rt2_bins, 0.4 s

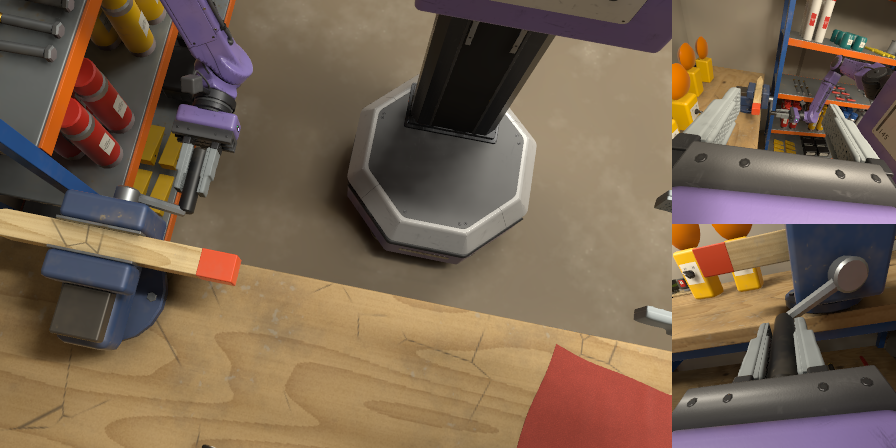R 385 -451 890, 100 0 0, 0 -100 1, 26. L 468 87 1296, -9 -99 -7, -100 9 1, 94. Camera 623 -173 1837, -23 -5 -97, -20 98 0

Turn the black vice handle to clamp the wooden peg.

0 128 128 128 128 128 128 255 128 128 128 128 128 128 0
